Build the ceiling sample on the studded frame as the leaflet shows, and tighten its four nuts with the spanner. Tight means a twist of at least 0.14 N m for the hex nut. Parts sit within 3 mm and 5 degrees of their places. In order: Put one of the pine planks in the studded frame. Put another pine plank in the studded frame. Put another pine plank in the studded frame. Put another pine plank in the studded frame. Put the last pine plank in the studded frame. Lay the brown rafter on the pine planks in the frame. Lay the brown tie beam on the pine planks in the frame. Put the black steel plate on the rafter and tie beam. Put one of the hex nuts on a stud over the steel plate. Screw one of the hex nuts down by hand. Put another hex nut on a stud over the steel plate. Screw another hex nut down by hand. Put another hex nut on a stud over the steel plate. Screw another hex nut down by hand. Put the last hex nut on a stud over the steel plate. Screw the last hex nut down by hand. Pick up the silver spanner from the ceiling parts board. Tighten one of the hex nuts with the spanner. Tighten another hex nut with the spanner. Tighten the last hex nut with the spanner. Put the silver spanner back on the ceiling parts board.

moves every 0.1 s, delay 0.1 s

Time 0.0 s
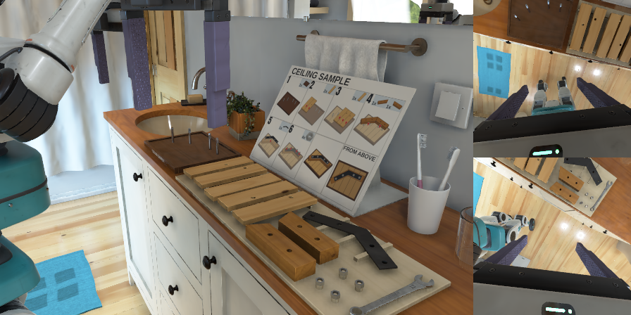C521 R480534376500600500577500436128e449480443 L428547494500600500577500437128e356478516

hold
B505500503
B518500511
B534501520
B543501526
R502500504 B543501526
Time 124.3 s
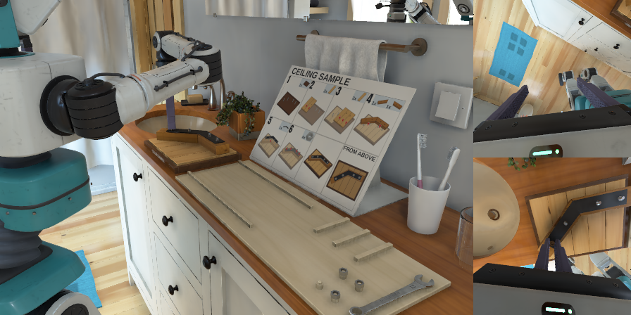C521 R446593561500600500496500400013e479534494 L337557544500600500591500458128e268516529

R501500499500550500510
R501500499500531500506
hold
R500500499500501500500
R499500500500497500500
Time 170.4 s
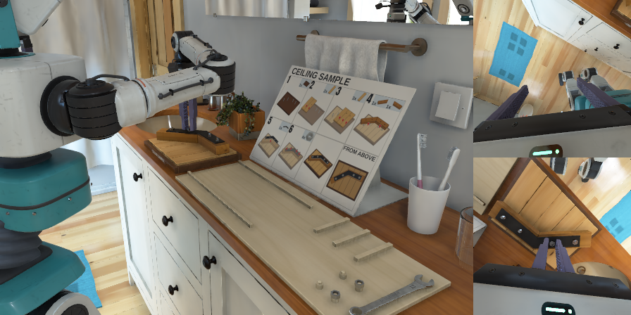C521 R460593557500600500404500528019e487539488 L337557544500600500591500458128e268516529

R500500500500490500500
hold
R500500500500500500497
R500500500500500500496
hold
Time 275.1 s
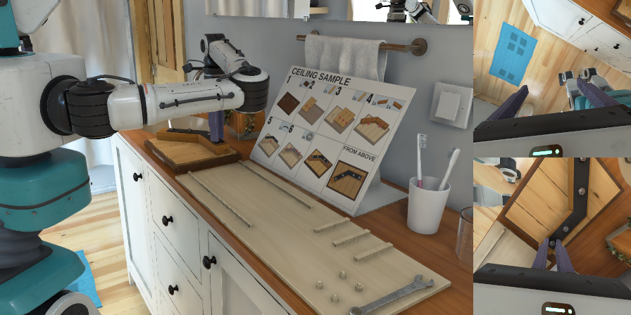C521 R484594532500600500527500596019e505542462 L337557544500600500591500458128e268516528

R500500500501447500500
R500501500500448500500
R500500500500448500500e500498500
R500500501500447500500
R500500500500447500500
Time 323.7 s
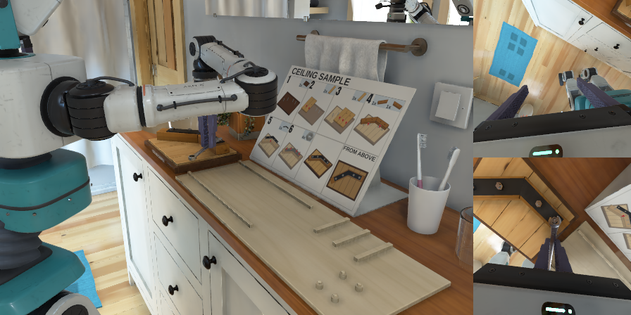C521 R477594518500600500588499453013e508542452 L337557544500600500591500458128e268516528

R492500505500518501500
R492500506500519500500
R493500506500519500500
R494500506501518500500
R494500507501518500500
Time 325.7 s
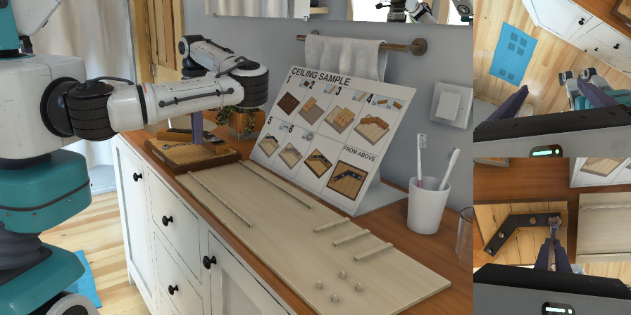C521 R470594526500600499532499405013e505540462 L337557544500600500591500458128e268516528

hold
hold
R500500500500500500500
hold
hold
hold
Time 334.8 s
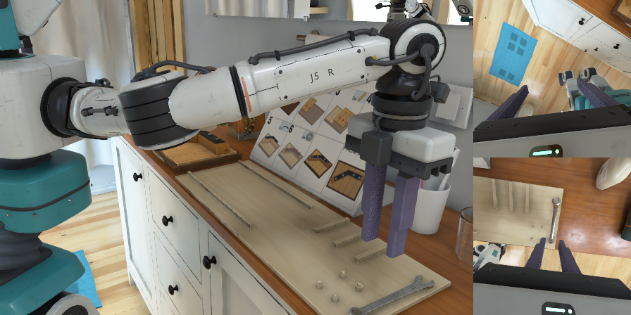C521 R549580370500600500548500412034e476530370 L337557544500600500591500458128e268517529

done
